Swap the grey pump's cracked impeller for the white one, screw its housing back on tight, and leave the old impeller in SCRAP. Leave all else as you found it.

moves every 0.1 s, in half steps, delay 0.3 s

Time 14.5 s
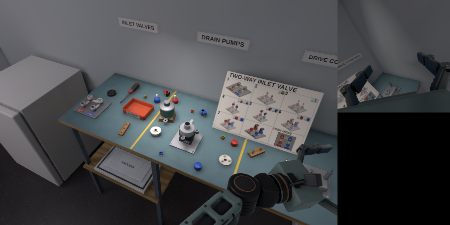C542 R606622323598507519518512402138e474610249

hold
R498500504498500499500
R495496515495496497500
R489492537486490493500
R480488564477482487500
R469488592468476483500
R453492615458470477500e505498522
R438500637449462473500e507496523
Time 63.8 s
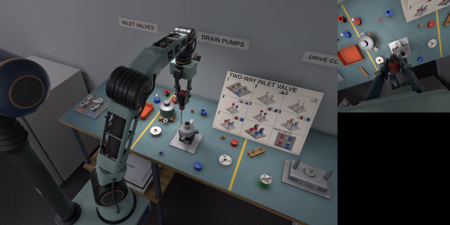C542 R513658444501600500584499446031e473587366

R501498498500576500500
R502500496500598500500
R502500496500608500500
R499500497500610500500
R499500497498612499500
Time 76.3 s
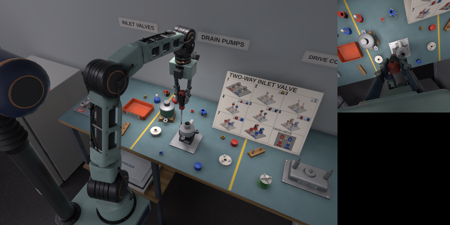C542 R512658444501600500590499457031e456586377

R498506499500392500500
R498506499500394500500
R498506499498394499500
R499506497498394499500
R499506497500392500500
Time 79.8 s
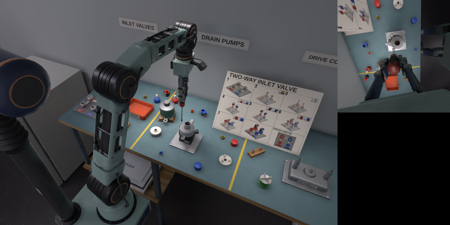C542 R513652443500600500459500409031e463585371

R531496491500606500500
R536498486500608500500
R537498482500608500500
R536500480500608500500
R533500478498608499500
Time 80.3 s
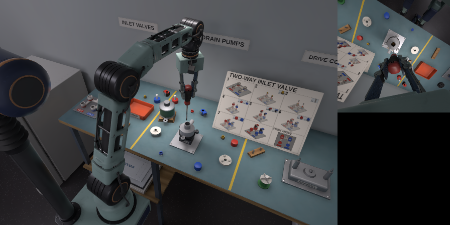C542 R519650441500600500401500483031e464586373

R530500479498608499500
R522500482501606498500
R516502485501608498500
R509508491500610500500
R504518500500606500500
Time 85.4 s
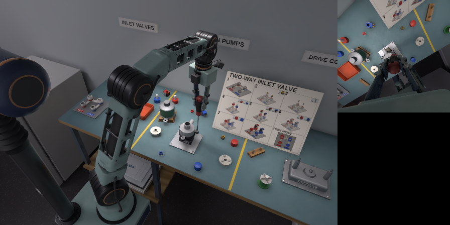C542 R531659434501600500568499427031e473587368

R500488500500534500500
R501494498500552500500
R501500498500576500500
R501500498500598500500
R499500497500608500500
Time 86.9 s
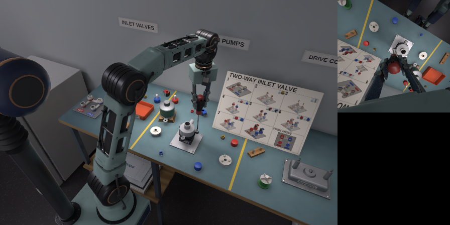C542 R530657433500600500401500483031e469586370

R497500501500612500500
R498500504500612500500
R498498504500610500500
R499498502500612500500
R499500502500610500500
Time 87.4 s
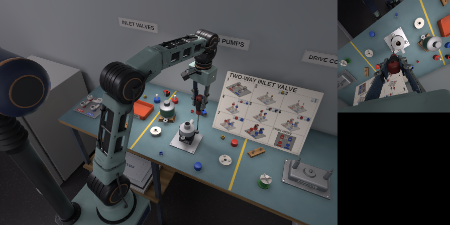C542 R530657434500600500435500576031e468586372

R501500503500612500500
R501500503500612500500
R501500503500610500500
R501500503500612500500
R503500504500612500500
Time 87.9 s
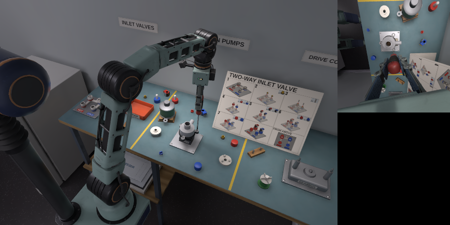C542 R530657434500600501532499595031e466586373

R504500502500612500500
R504498500500612500500
R503498499500612500500
R503500499498612499500
R503500499498604499500
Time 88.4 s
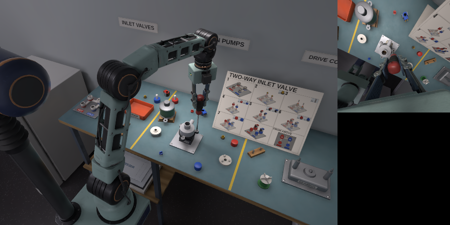C542 R530657435501600501598499520031e465587376

R502500501500576500500
R500500500500544500500
R501500498500528500500
R501502498500524500500e479506525
R500502500500518500500e469510536
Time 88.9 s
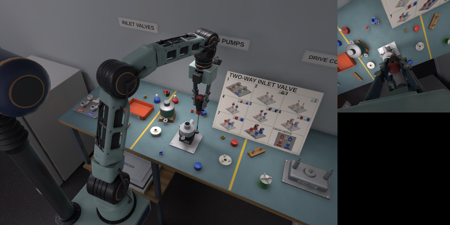C542 R531657435501600500579499438031e463587378

R496500503
R500504500
R502510496
R500510500500486500500
R499504502500464500500
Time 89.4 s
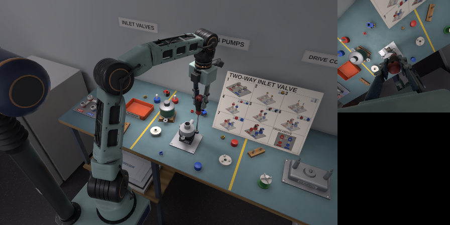C542 R531657435501600500568499427031e459589383

R499504502500434500500
R499504502500406500500
R497504501500390500500
R497504501500388500500
R498504499500386500500
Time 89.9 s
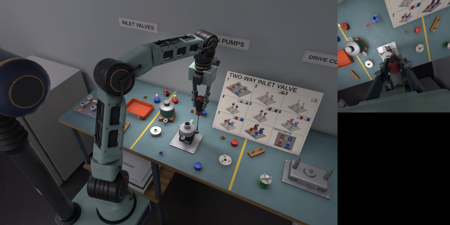C542 R531658435501600500589499455031e460588382

R498504499500384500500
R498504499500386500500
R498504499500388500500
R499504497500386500500
R499504497500386500500
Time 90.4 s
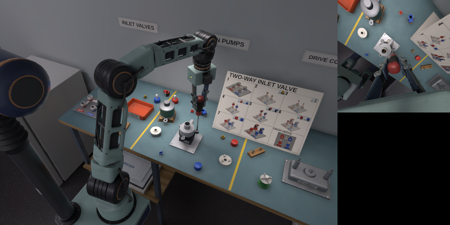C542 R530658435501600501584499554031e462587378

R499504497500384500500
R501504498500388500500
R502504496500386500500
R504504497500386500500
R503504499500386500500
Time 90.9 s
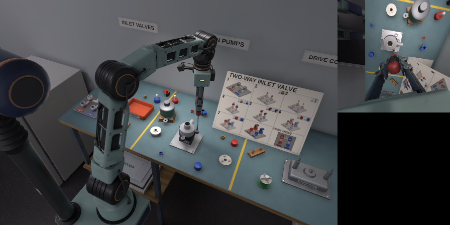C542 R529658434500600501495499600031e464587376

R503504499498386499500
R503504499500388500500
R505504498500386500500
R504504500500384500500
R504504502500384500500
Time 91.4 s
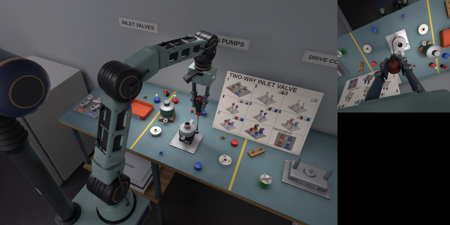C542 R530658433500600500411500546031e466587374

R504504502500386500500
R504504502500386500500
R504504502500386500500
R503504504500386500500
R501504503500386500500
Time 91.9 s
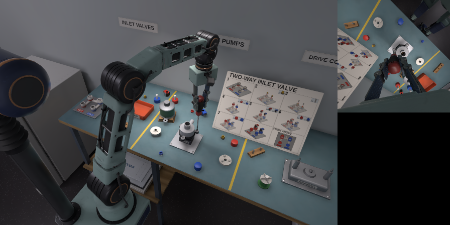C542 R531658433500600499416499446031e468587373

R501504503500386500500
R501504503502384501500
R501504503500386500500
R499504502500410500500
R499504502500442500500
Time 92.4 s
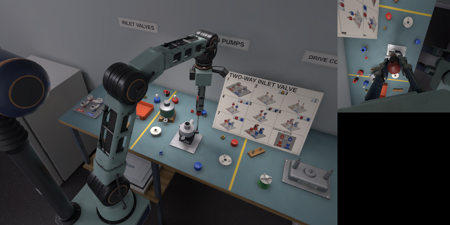C542 R531658434501600499506499400031e470587372

R499506502500464500500
R499506502500472500500e514502489
R502504501500478500500e522502482
hold
hold
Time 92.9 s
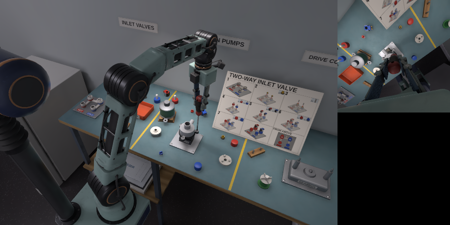C542 R531658435502600499563498422031e471587370

R500504500500498500500
hold
hold
R500496500500508500500
R500490500500518500500
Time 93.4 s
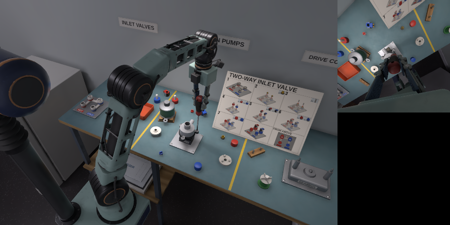C542 R531658435501600500568499427031e473587368

R500488500500534500500
R501494498500552500500
R501500498500576500500
R501500498500598500500
R499500497500610500500
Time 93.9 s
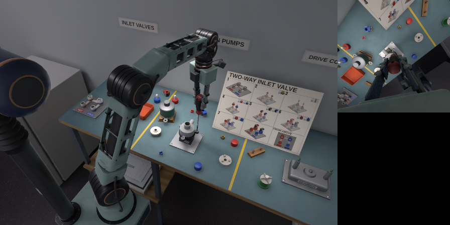C542 R531657435501600499553499415031e473587368

R499500497500612500500
R499500497500610500500
R499498497500612500500
R497498496500610500500
R497500496500610500500
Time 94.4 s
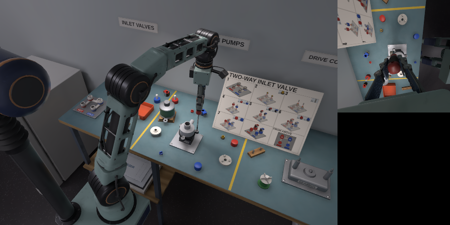C542 R531657434501600499463500407031e472587370

R496500498500612500500
R497500501500610500500
R497500501500610500500
R497500501500610500500
R497500501500612500500
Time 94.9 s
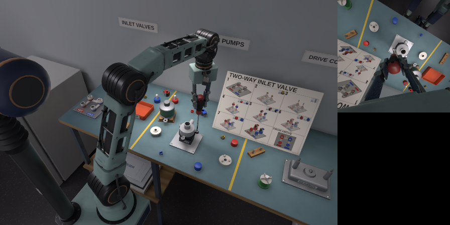C542 R530657433500600500401500484031e469586370

R497500501500612500500
R499500502500610500500
R498498504500610500500
R498500504500610500500
R498500504500612500500
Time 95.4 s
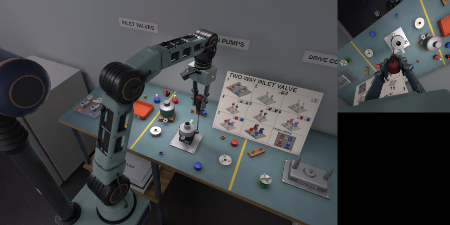C542 R530657434500600500436500577031e467586372

R501500503500612500500
R502500501500610500500
R501500503500610500500
R501498503501612498500
R504498502501612498500
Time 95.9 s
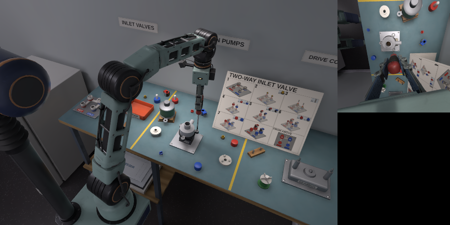C542 R530657434500600500533500595031e466587374

R504498502500612500500
R504500502500610500500
R503500499500610500500
R502500496500610500500
R503500499500606500500
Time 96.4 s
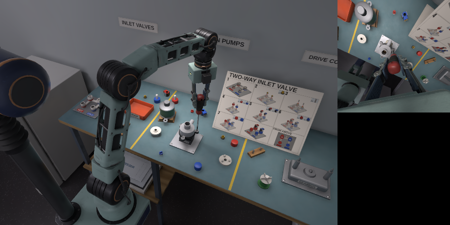C542 R530657435501600500598499519031e465587376

R502500501500576500500
R500500500500544500500
R501500498500528500500
R501502498500524500500e482506524
R500502500500518500500e472508535
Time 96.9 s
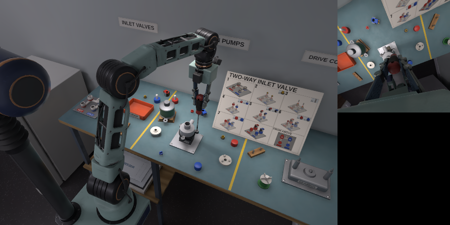C542 R531657435501600500579499439031e463587378

R496502503498510499500
R501504498
R503510499
R500510500500486500500
R499504502500464500500
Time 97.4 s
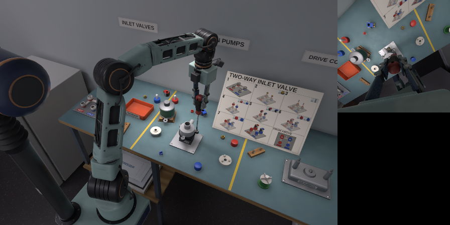C542 R531657435501600499568499427031e459588383

R499504502500436500500
R499504502500410500500
R497504501500392500500
R498504499500388500500
R498504499500386500500
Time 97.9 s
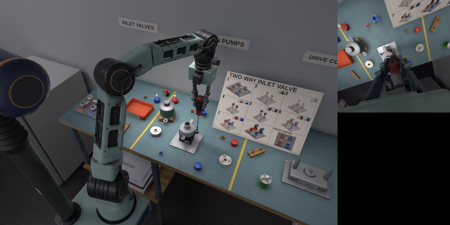C542 R531658435501600500589499454031e460588382

R498504499500386500500
R498504499500384500500
R498504499500386500500
R499504497500388500500
R499504497500386500500
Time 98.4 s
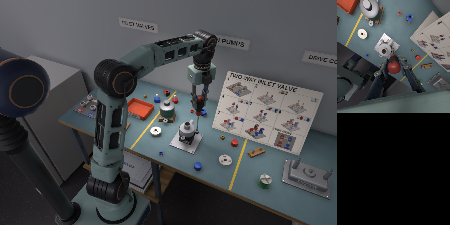C542 R530658435501600501585499553031e462587378

R499504497500384500500
R501504498500386500500
R502504496500388500500
R504504497500384500500
R503504499500384500500
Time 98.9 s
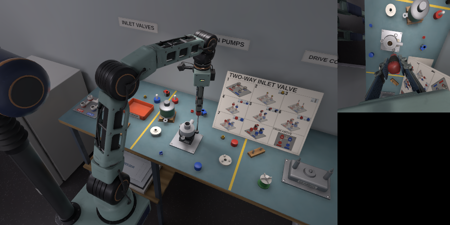C542 R529658434500600501497499600031e464587376

R503504499498386499500
R503504499500386500500
R503504499500386500500
R504504500500384500500
R504504502500386500500
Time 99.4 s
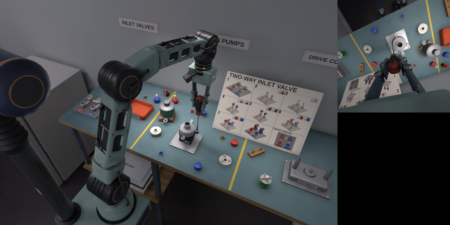C542 R530658433500600500412500548031e466587374

R504504500500384500500
R504504502500386500500
R504504502500386500500
R503504504500386500500
R501504503500384500500
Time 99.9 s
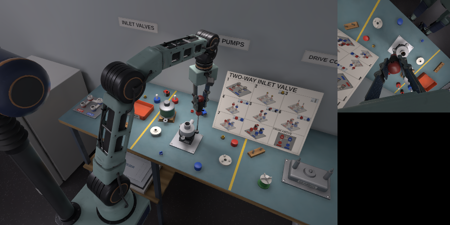C542 R531658433500600499415499447031e468587373

R501504503500386500500
R501504503500386500500
R501504503500384500500
R499504502500404500500
R499504502500440500500
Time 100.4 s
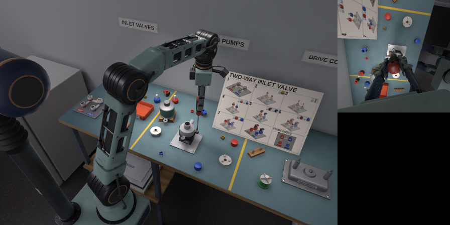C542 R531658434501600499503499400031e470587372

R500504500500464500500
R500506500499472502500e511502492
R500506500500476500500e522502482
R500504500500486500500
hold
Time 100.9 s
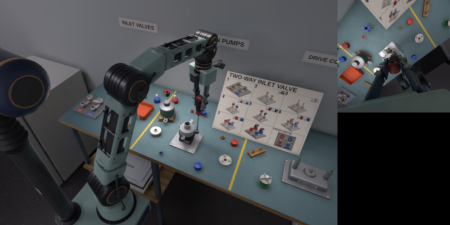C542 R531658435502600500562499421031e471587370

hold
R502496501500508500500
R502490501500518500500
R501490498500532500500
R499494497500550500500
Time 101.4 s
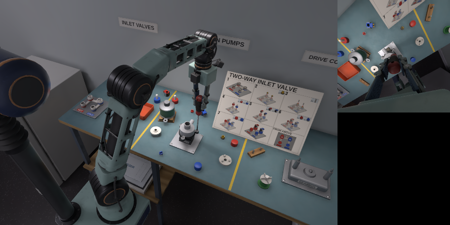C542 R531658435502600500568499426031e473587368

R501498498500578500500
R501500498500598500500
R499500497500608500500
R499500497500612500500
R499500497500610500500
